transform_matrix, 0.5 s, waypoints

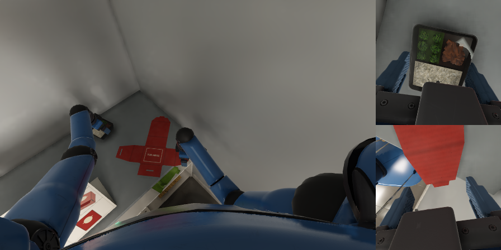R 416 -40 898, 0 0 -100, 97 -25 0, 89. L 659 434 901, 23 4 -97, -57 -81 -17, 93. Base. Camera 99 -9 1718, 53 -7 -85, -14 -99 0
right matrix: 0.249 0.969 0.000 0.416 0.969 -0.249 -0.001 -0.040 -0.001 0.000 -1.000 0.898; gripper: 0.089
left matrix: 0.790 -0.567 0.234 0.659 -0.591 -0.806 0.043 0.434 0.164 -0.172 -0.971 0.901; gripper: 0.093
base: 0.000 0.000 0.000

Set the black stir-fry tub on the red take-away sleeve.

right matrix: 0.256 0.967 -0.001 0.416 0.967 -0.256 0.003 -0.040 0.003 -0.002 -1.000 0.932
left matrix: 0.795 -0.560 0.234 0.659 -0.585 -0.810 0.048 0.434 0.163 -0.176 -0.971 0.937; gripper: 0.084
base: 0.000 0.000 -0.001
